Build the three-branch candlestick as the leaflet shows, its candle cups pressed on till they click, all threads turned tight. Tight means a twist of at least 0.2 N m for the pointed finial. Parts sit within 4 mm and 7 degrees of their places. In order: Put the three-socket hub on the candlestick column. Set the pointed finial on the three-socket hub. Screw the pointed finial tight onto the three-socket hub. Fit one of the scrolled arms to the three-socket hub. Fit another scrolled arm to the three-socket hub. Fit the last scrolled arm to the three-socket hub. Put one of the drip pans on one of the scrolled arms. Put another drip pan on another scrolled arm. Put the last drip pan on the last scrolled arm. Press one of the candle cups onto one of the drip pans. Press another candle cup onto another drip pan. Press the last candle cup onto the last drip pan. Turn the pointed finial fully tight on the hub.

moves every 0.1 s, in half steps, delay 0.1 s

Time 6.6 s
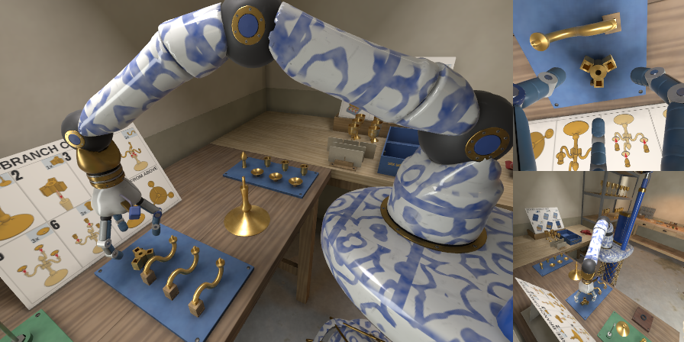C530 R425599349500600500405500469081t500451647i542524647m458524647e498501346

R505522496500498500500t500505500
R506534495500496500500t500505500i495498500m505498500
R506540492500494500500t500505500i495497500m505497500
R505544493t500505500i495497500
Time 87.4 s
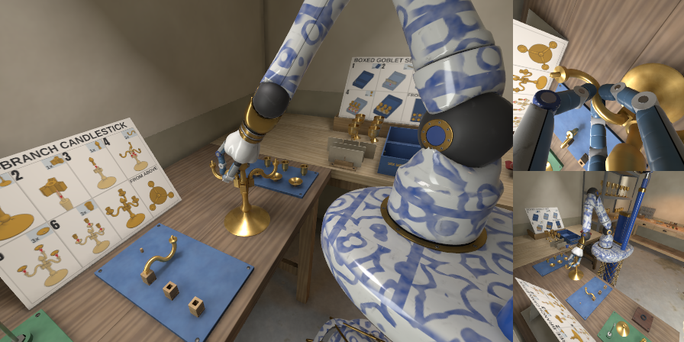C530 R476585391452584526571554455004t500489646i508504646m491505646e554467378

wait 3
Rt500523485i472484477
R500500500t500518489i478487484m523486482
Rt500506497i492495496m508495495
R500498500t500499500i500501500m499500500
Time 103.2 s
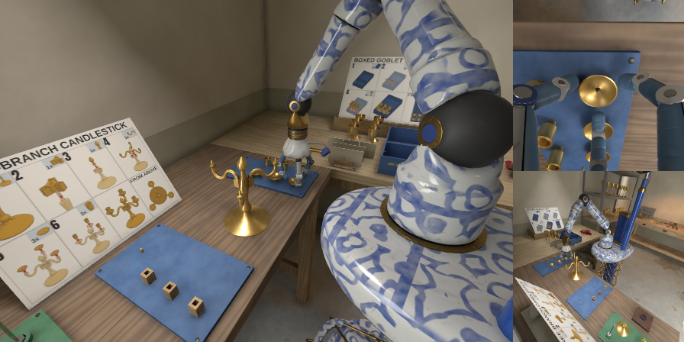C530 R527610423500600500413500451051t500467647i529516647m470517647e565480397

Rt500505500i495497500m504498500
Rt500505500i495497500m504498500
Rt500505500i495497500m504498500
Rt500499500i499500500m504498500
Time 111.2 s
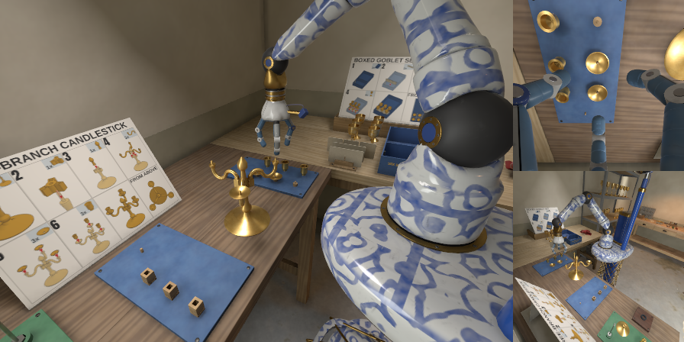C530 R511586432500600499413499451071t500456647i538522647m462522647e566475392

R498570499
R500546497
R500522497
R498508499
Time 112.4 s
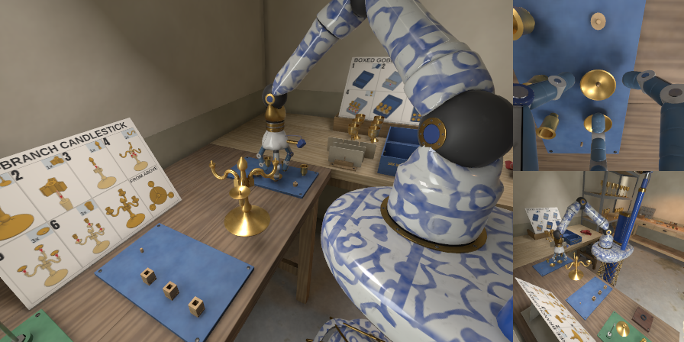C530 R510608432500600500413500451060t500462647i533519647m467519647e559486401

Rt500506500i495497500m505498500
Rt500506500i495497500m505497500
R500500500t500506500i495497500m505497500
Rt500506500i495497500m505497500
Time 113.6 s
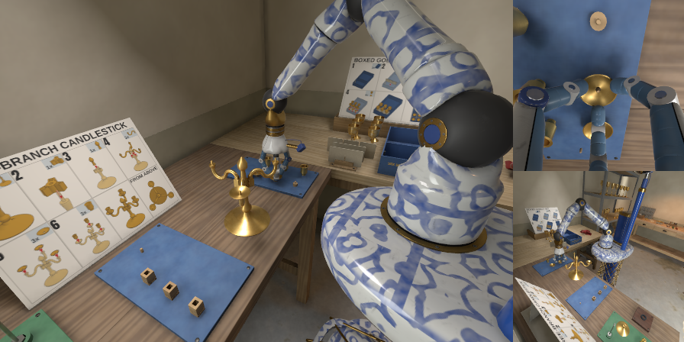C530 R510610432499600500413500451031t500478646i521512646m479512646e558488402

Ri490494496m511494496
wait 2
R500496500
R500490500
R500480500
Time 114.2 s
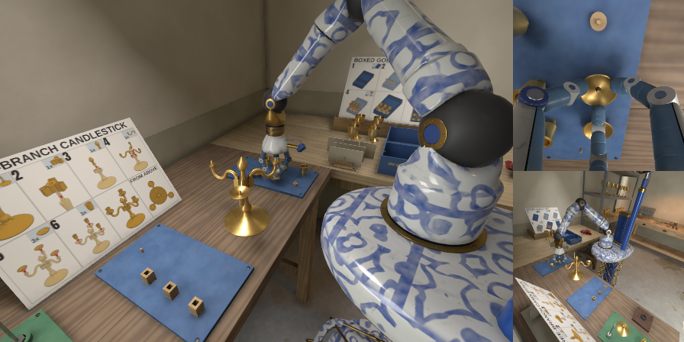C530 R510610432499600500413500451030t500478646i521511646m479512646e558488402

R497470498
R488458489e508480486
R477448481
R458442469
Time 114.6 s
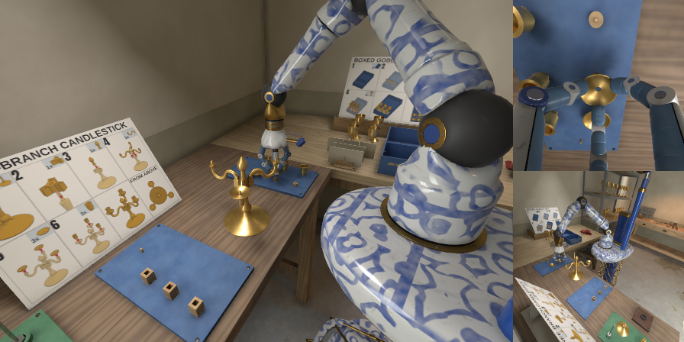C530 R509604431499600500413500451030t500478646i521511646m479512647e560485400

R443438456
R435438450
R433438449
R433440449
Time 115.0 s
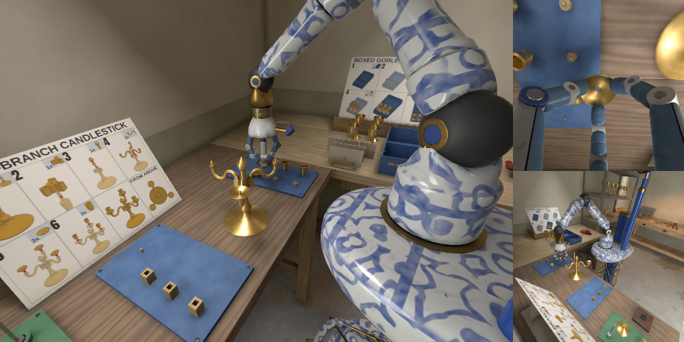C530 R498591423500600500413500451030t500478646i521511646m479512647e556478393

R433440449
R433440449
R432440450
R428446450
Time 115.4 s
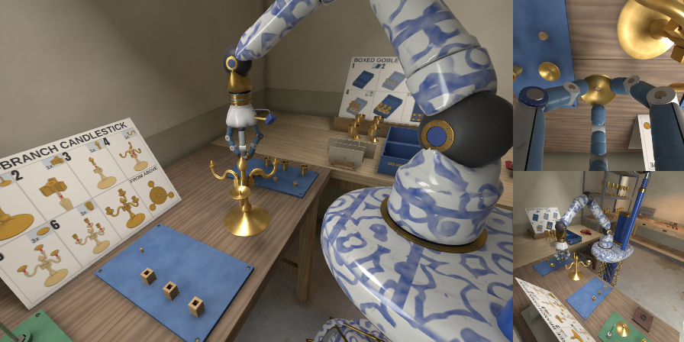C530 R485579412500600500413500451030t500478646i521511646m479512647e550474386

R426456453
R425474460e456518496
R430490468
R446500479
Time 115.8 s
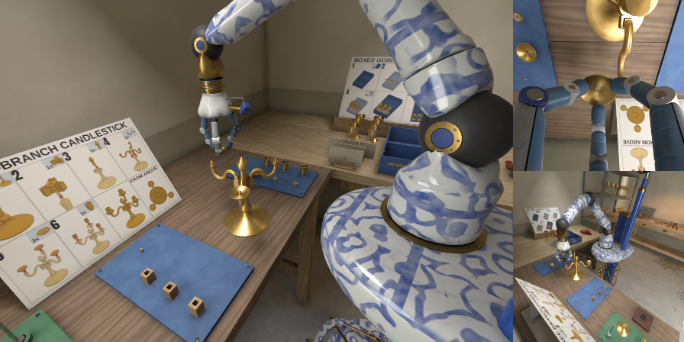C530 R469569402500600500413500450030t500478646i521511646m479512647e542475383

R464504489
R483502496
R496500499
hold
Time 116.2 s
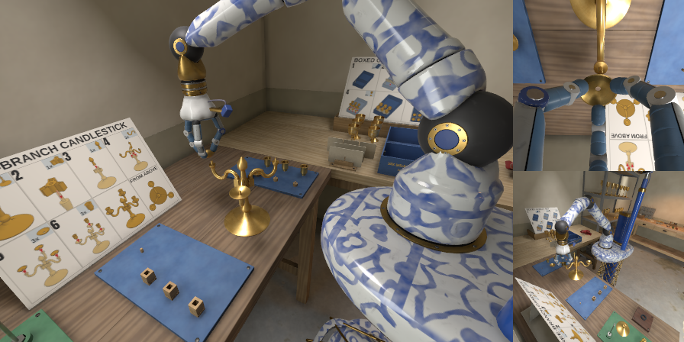C530 R461570399500600500413500451030t500478646i521511646m479512647e536479383

hold
R510500492
R519502484
R520504482
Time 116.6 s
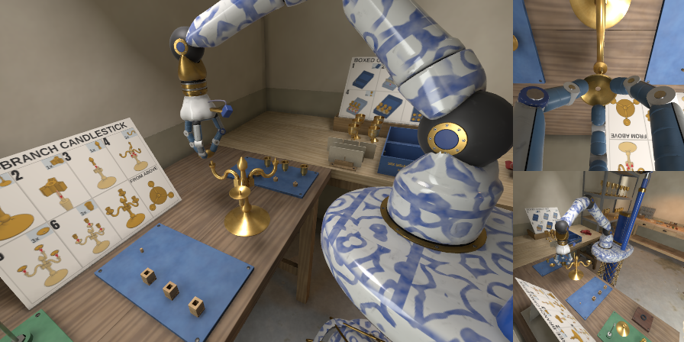C530 R462570398500600500413500450030t500478646i521511646m479512647e536478383

R515508489
R508512496
R504514498
R501514498
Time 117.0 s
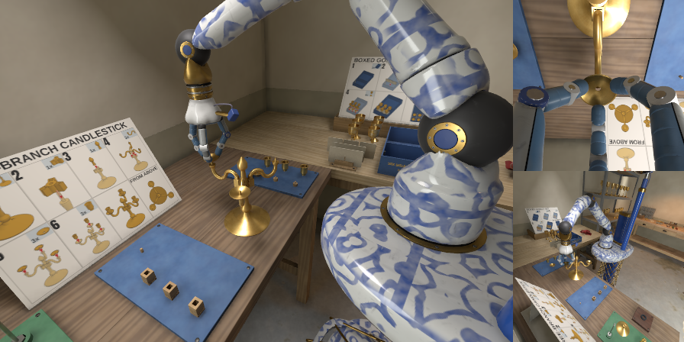C530 R465572396500600500413500451030t500478646i521511646m479512647e538476382

R500514500
R501512498
hold
hold
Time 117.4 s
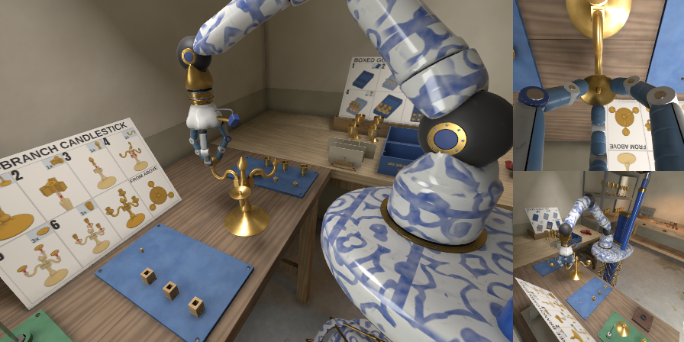C530 R465574396500600500413500450030t500478646i521512646m479512647e538477382

hold
hold
hold
R500498500
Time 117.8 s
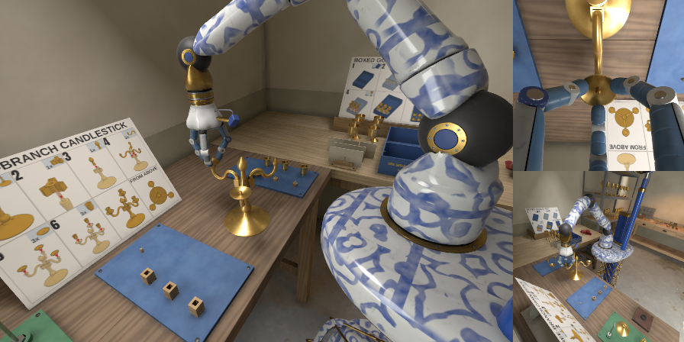C530 R465574396500600500413500450030t500478646i521512646m479512647e538477382

Rt500503499i493497497m507497497
R500494500t500491500i504503499m496503499
R502490501t500480501i515509500m485509500
R502478501t500478501i518511500m483511500
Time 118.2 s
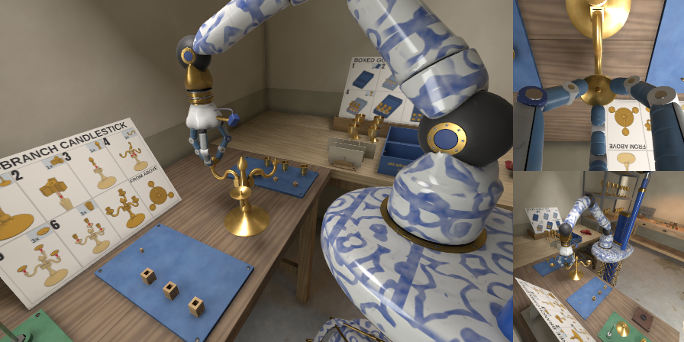C530 R465574396500600500413500450034t500475646i522512646m478512646e538477382

R502468504i515509501
R510460517t500494500i507504500m493504500
R522464535
R537496555
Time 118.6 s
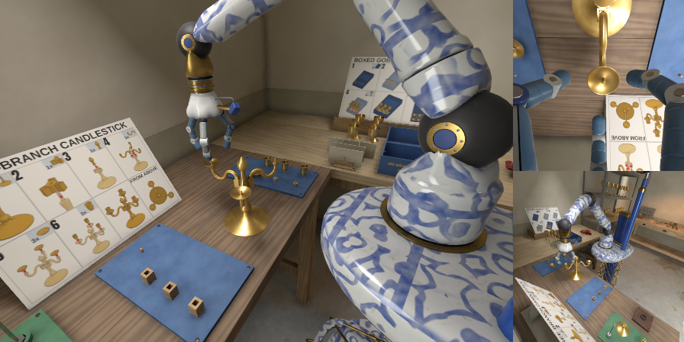C530 R466567398500600500413500450071t500456647i538522646m463522646e540475381

R547536572
R550560579
R550564579e522528545
R550564576e521532546
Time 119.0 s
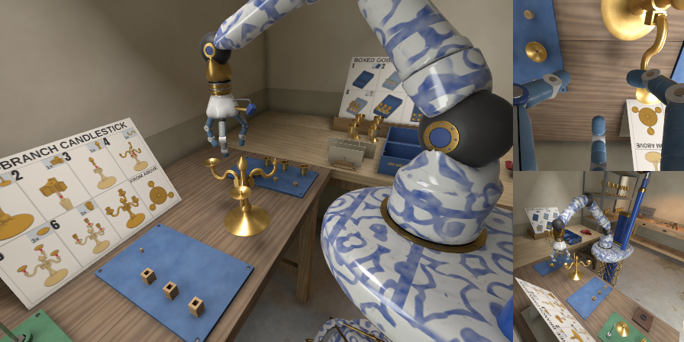C530 R476575413500600500413500450072t500456647i538522646m462522646e545476386

R551564574
R550564576
R548564575
R545560568
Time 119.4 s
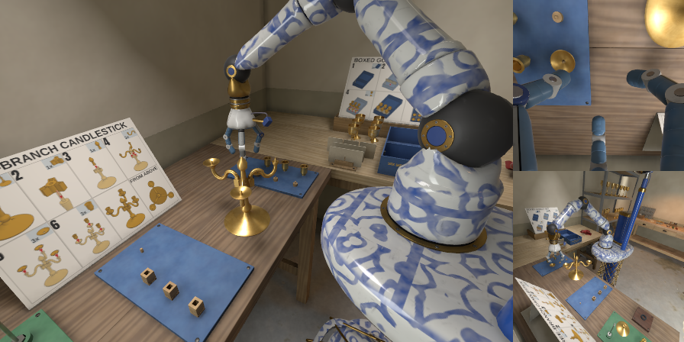C530 R486588429500600499413500450072t500456647i538522646m462522646e549484396

R539552559
R531538543
R520524531
R510512514
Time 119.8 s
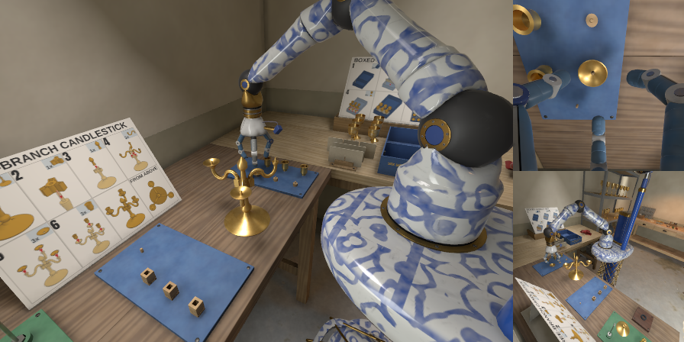C530 R493598440500600499413499451072t500456647i538522646m462522646e551491403

hold
R500500500
hold
R500502500t500503500i498499500m502499500
R500512500t500505500i496498500m504498500
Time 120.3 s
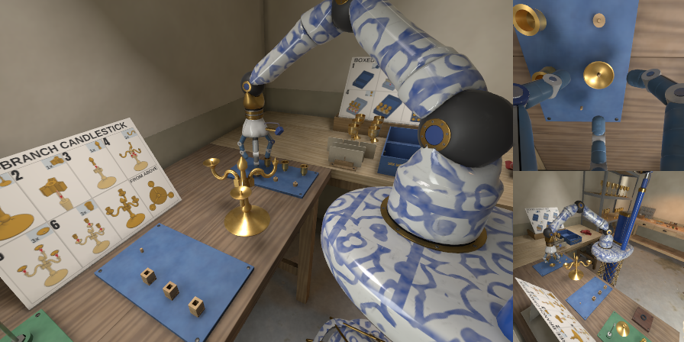C530 R494599442499600500413500451071t500456647i538522646m462522646e552492404

R498526499t500505500
R498538499t500505500i496498500m504498500
R500544500t500505500i496498500m504497500
R500538500t500505500i496498500m504497500
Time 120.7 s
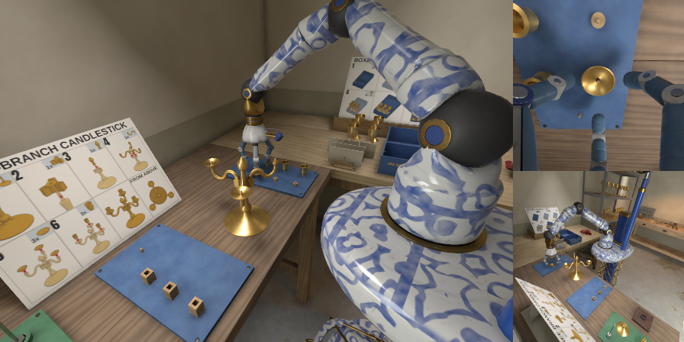C530 R494606441500600500413500451062t500462647i534520646m466520647e551495405

R500526500t500505500i496498500m504497500
R501514498t500505500i496498500m504498500
Rt500505500i496498500m504498500
R500500500t500505500i496498500m504498500
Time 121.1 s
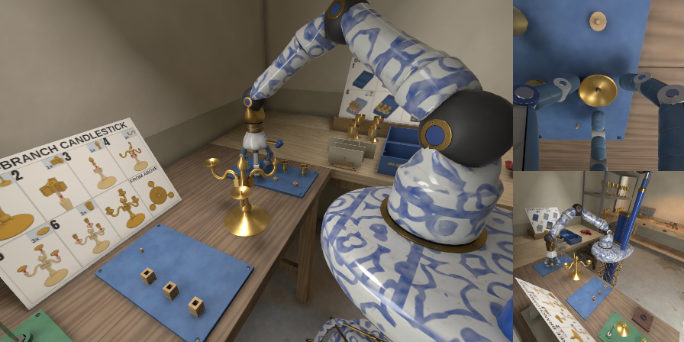C530 R494611441500600500413500451050t500468647i530517646m471517646e549498406

Rt500505500i496498500m504498500
Rt500505500i496498500m504498500
Rt500505500i496497500m504498500
Rt500505500i496497500m504498500
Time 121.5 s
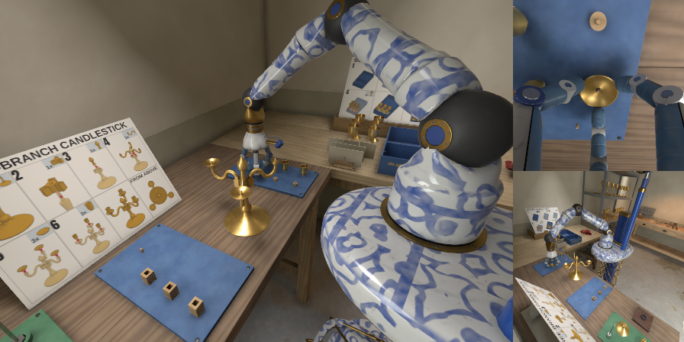C530 R494610441500600500413500451040t500474647i525515646m475514646e549498406

Rt500505500m504498500
Rt500505500i496498500m504497500
Rt500505500i496498500m504497500
Rt500503500i496498500m502499500
Rt500500499i499499500m500500499
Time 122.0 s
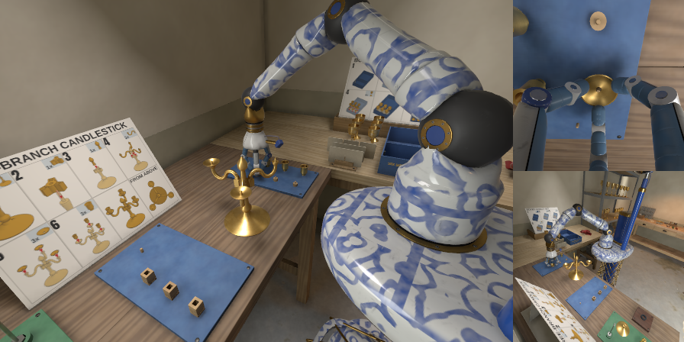C530 R494610441499600500413500451031t500479647i521512646m478512647e549498406

Rt500505498i496498498m505497498
Rt500508496i492495496m510494496
Rt500511496i489493495m513493495
hold
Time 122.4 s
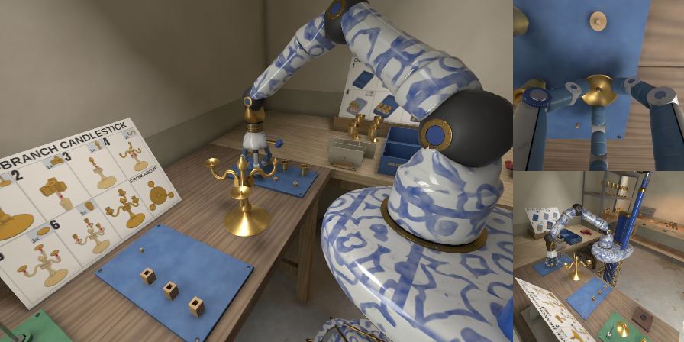C530 R494610441499600500413500451030t500479647i521512646m478512647e549498406

hold
R500498500
R500492500
R500480500
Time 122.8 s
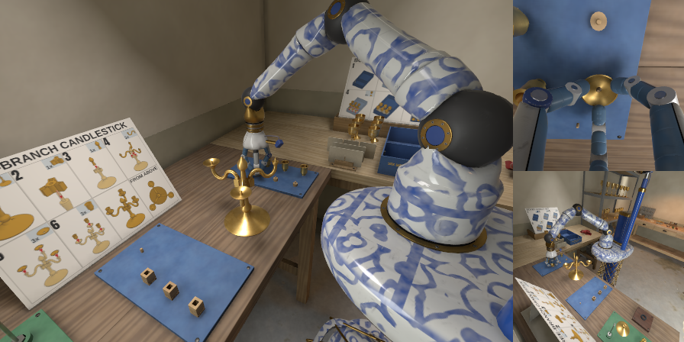C530 R494610441500600500413500451030t500480647i521512647m479513647e549498406

R500468497
R502454494
R502442487e519466484
R508432467
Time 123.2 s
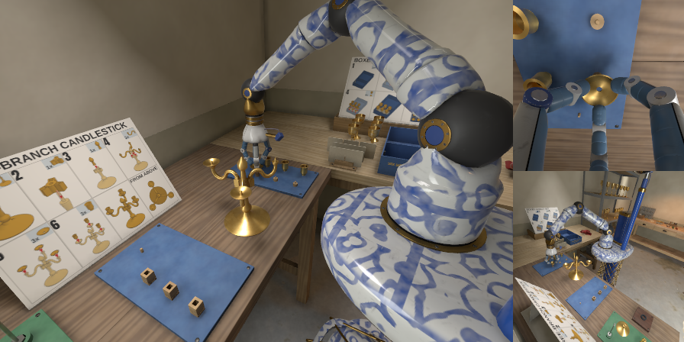C530 R494602441499600500413500451030t500480647i521512647m479513647e551494404

R513430446
R515436430
R516444421
R519448416
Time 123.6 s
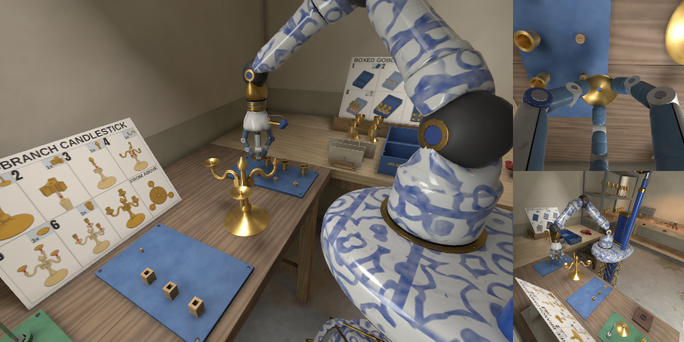C530 R497589429499600501413500451030t500480647i521512647m479513647e556482396

R519448413
R518450415
R518452418
R517456424
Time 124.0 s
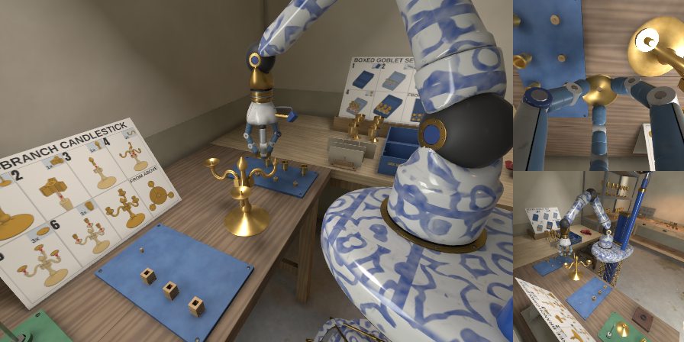C530 R501577409499600501413500451030t500480647i521512647m479513647e561466379

R514462434
R509472452
R506482470
R503490485
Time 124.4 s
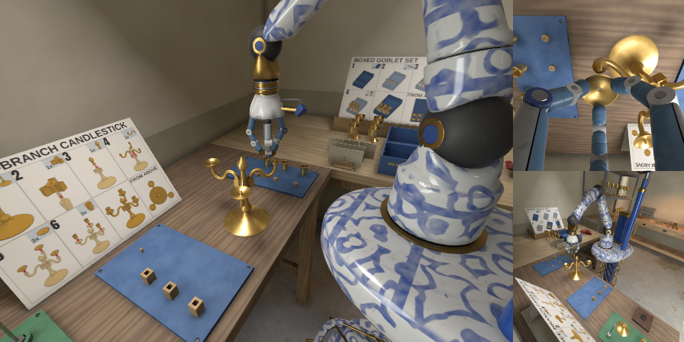C530 R503571399499600501413500451030t500480647i521512647m479513647e564461371

hold
hold
R500500500
R503500500
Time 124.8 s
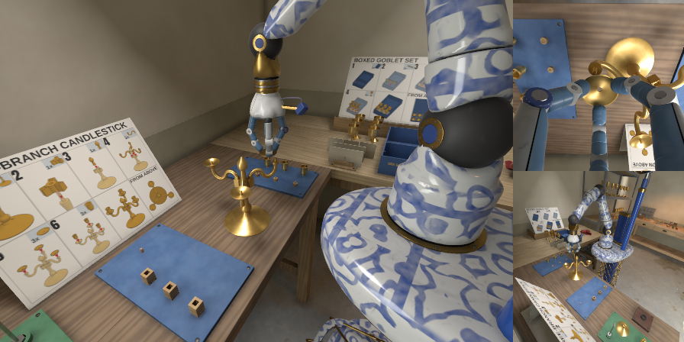C530 R504570398500600500413500451030t500480647i521512647m479513647e564460369

R512500496
R523500494
R526504494
R518508495
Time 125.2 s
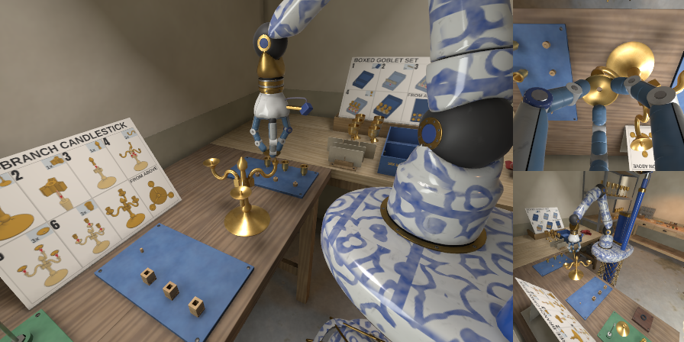C530 R507570397500600500413500451030t500480647i521512647m479513647e565459367

R508510499
R503514500
R500516500
R500514500e500506517
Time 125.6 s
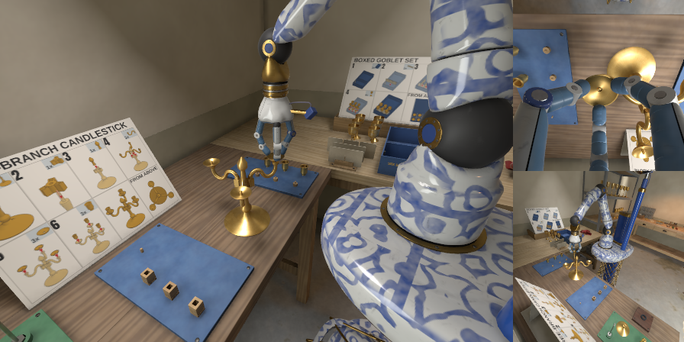C530 R509573397500600500413500451030t500480647i521512647m479513647e566459367

R500508500
hold
hold
hold
Rt500508496i490494495m510493495
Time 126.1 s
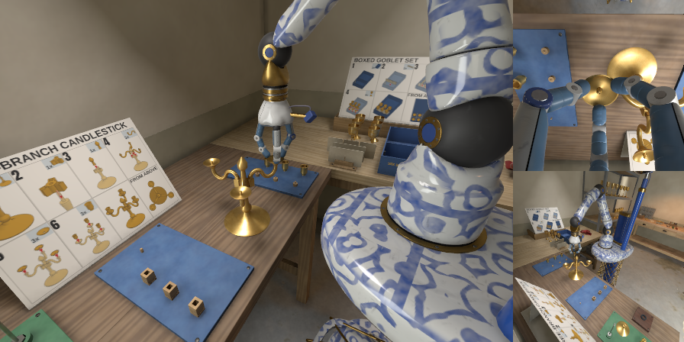C530 R509574397500600500413500451030t500480647i521512647m479513647e566460369

R500498500t500500498i496498497m503497497
R500494500t500491499i504502499m496501499
R500488500t500488500i506504500m493503500
R500480500t500488501i507505501m492505501
R503472502t500494501m495503501
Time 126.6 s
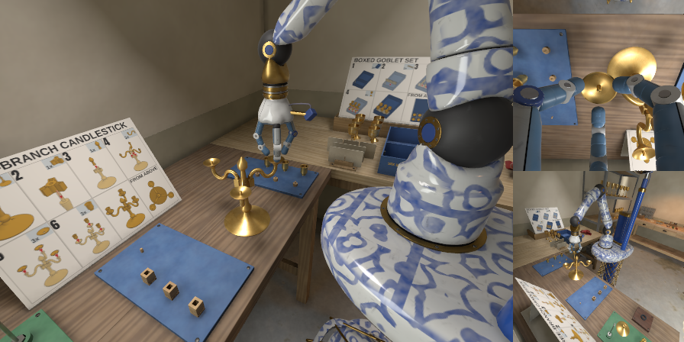C530 R509573397500600500413500451041t500471646i525514646m475514646e566459368

R516478523i502501500
R533490547
R545512568t500501500
R550530579
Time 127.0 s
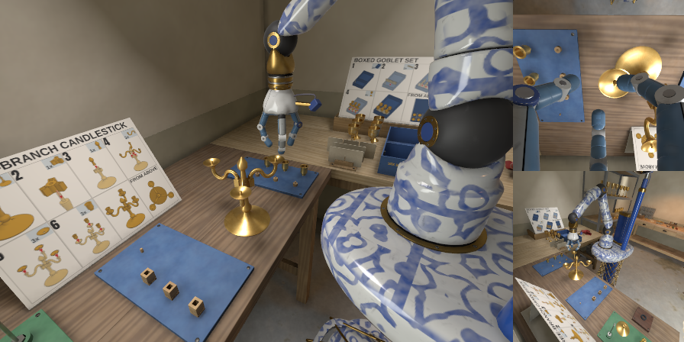C530 R513569403499600500413500451049t500467647i528516646m472516647e568458367

R555540582
R557540583
R555540582501500498500
R553542581
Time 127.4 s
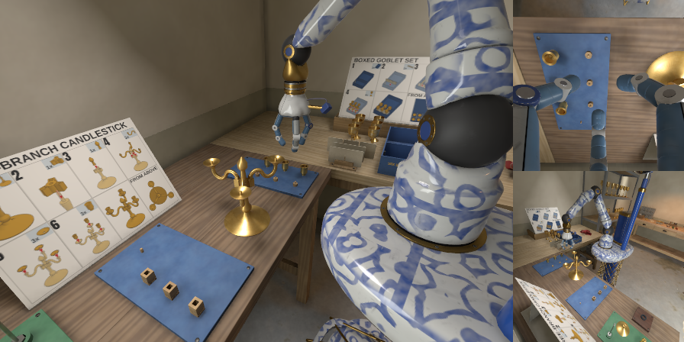C530 R524577421499600499413499451048t500468647i528516646m472516647e573463377

R552550580
R547558572
R536566554e516546555
R522568535
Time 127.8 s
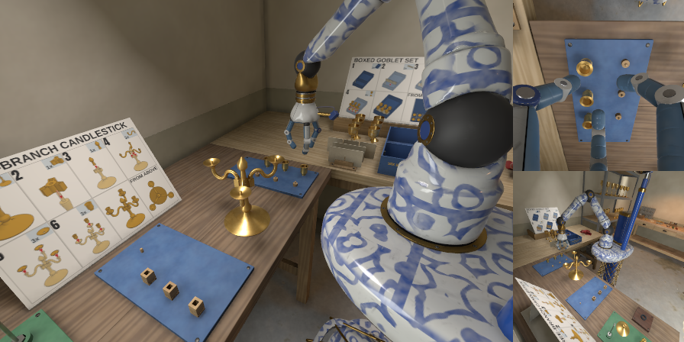C530 R534588436500600499413499451048t500468647i528516646m472516647e577472389

R510556517
R504538505
R500520500
hold
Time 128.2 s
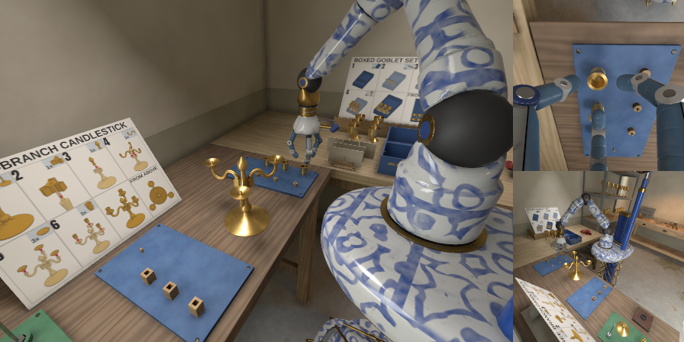C530 R536599440500600500413500451048t500468647i528516646m472516647e577479397

hold
hold
R499512502t500506500i496498501m505497500
R499528502
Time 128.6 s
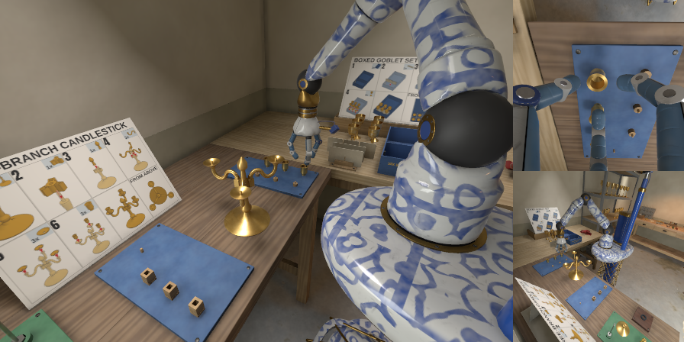C530 R536599440500600500413500451048t500468647i528516646m472516647e577479397

R499540502t500506500i496498500m505497500
R499544502t500506500i495497500m505497500
R499538502t500506500i495497500m505497500
R500526500t500506500i495497500m505497500
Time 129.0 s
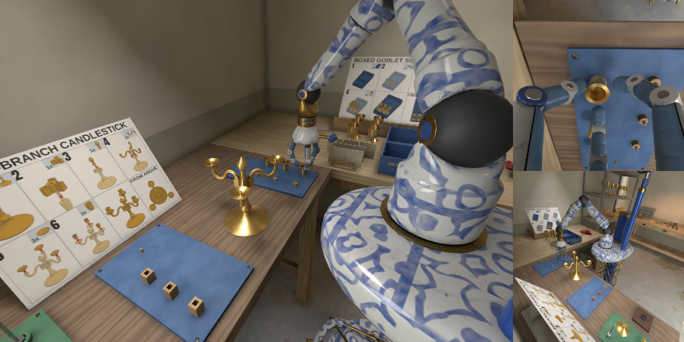C530 R536608440500600500413500451034t500476647i523513647m478512647e575484401

R500512500t500506500i495497500m505497500
Rt500506500i495497500m505497500
Rt500501500i495497500m505497500
Ri495497499m501500499
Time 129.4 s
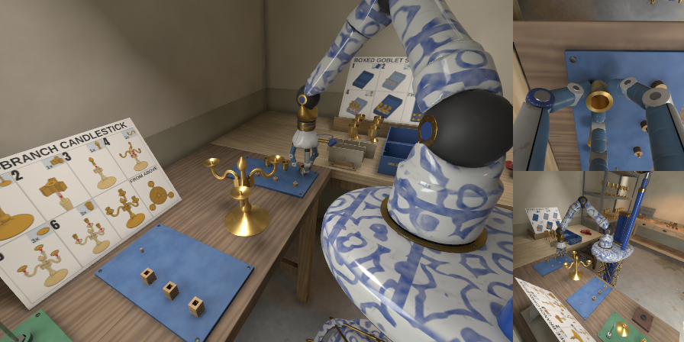C530 R536610440500600500413500451023t500482647i517510647m482510648e574486403

Rt500507497i494497497m507496496
Rt500516493i485492491m517490490
Rt500519491i481490488m521488488
Rt500517492
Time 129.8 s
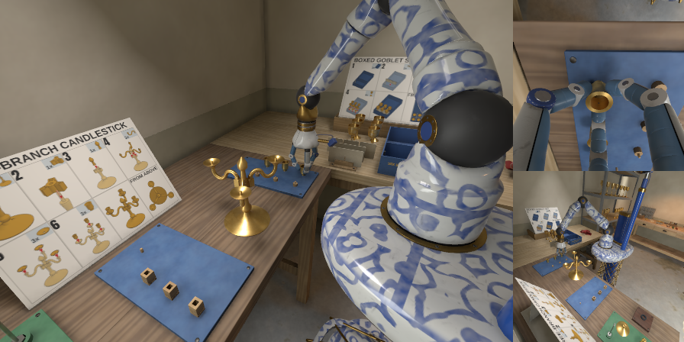C530 R536610440500600500413500451020t500484647i516508646m483510647e574486403

Rm521488488
Rt500515492
hold
R498494499
R498488499
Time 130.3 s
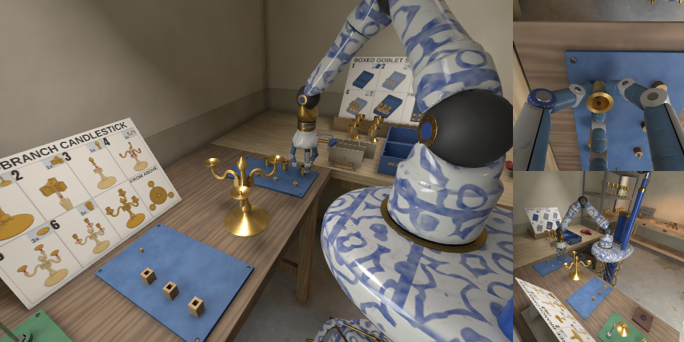C530 R536610440500600500413500451019t500484646i515508646m483510647e574486403

R500480500
R500470500
R500452500
R500434497
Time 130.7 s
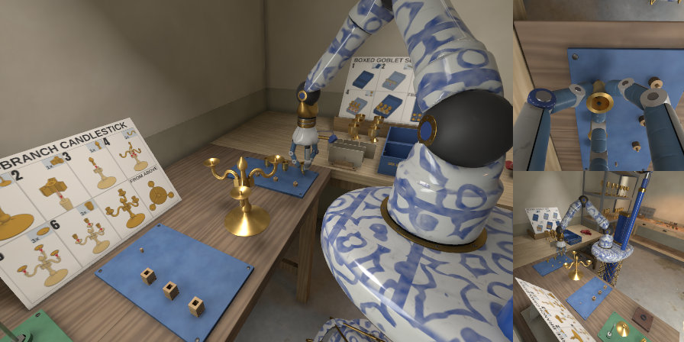C530 R536606440500600500413500451019t500484646i515508646m483510647e575483401

R496416492t500517492i479490488m523485486
R490406483t500519490i476489485m525484483
R478408468t500521489i474487483m527483481
R467416450i474487483
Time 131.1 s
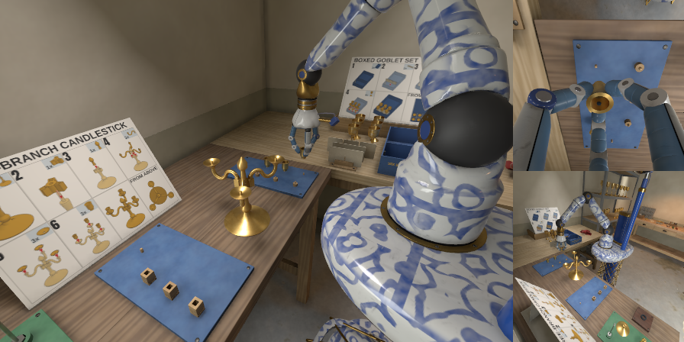C530 R535590438500600501413500451018t500485646i515508646m483510647e577474392

R456434433m528483481
R449450423t500520489e485466448
R443462417
R442466416
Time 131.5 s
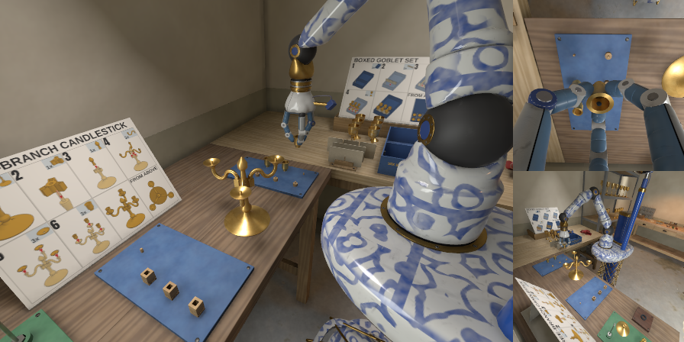C530 R527575425500600501413500451018t500485646i515509646m483510647e575465379

R441468413
R443468414
R445468415
R443468414
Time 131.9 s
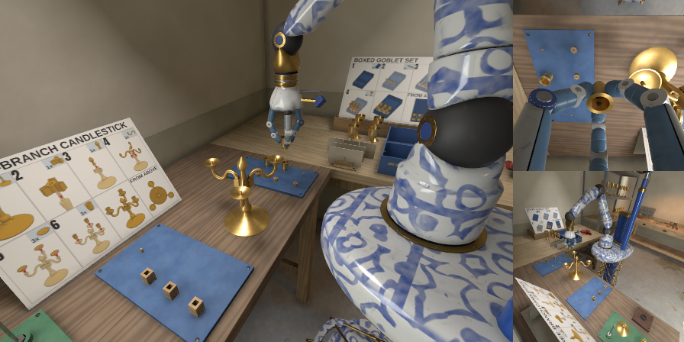C530 R515568408500600501413501451018t500485646i515509646m483510647e570459368

R441468413
R441470413
R441478413
R442486411
